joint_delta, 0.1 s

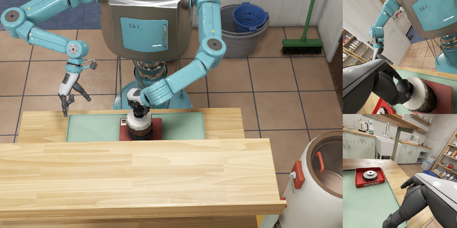R joints 85 59 -86 132 -144 88 -54, 505 -229 139, 29 30 -91, 72 -69 0, 66, tips 15 -8 124, 15 101 125, 6 43 74. L joints 97 11 -77 54 117 -89 -74, 539 18 196, 0 -1 -100, 49 87 -1, 23, tips 16 -20 124, 14 -74 126, 7 -44 66. Torso joints 263. Base. Camera 1506 192 1572, -57 -3 -82, -7 100 1

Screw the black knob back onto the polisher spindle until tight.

R500499500500500501500500t500500501i500500501m500500500 L498518501535486528548503t500502500i501497500m500500500 B500500500
